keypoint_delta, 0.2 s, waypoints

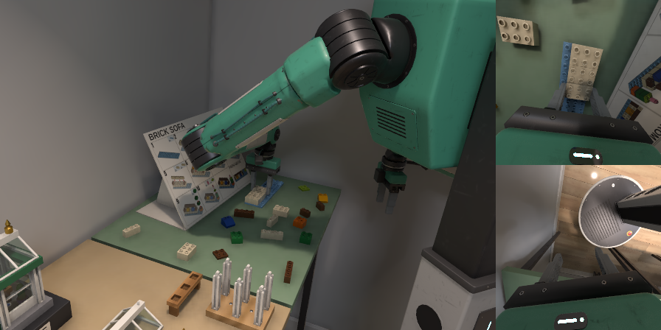R 461 526 1032, 1 100 0, 4 0 -100, 66. L 87 579 1193, 0 100 1, -91 0 41, 47. Base. Camera 608, 3 38 92, 100 -7 0

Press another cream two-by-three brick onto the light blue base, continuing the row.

R500500500 L502501499509500496491500504 B500500500
